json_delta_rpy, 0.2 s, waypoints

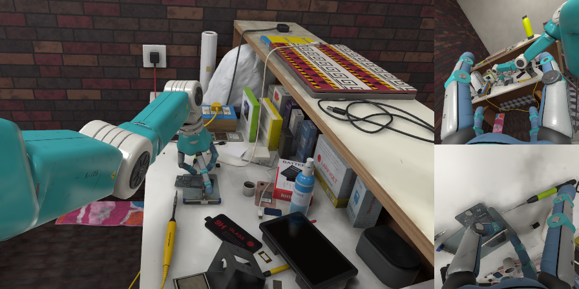R 587 -539 27, 10 -23 -97, 12 -96 24, 22, tips 0 -18 123, 94 0 110, 0 18 123, -96 0 108. L 339 61 396, 8 -99 -7, -95 -10 31, 126, tips 0 73 123, 73 0 123, 0 -73 123, -73 0 123. Camera -131 -443 528, 85 -16 -51, -14 -99 7

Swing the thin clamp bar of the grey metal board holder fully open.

{"right": {"position": {"x": -1.2, "y": 0.1, "z": -4.3}, "rotation": {"roll": 0.3, "pitch": -0.4, "yaw": -0.4}, "grip": 0.08, "thumb": {"thumb_x": 0.0, "thumb_y": 7.6, "thumb_z": -3.5}, "index": {"index_x": 1.0, "index_y": 0.0, "index_z": -1.5}, "middle": {"middle_x": 0.0, "middle_y": -12.0, "middle_z": -6.0}, "ring": {"ring_x": 0.1, "ring_y": 0.0, "ring_z": 0.1}}, "left": {"position": {"x": -0.1, "y": 0.0, "z": -0.1}}}
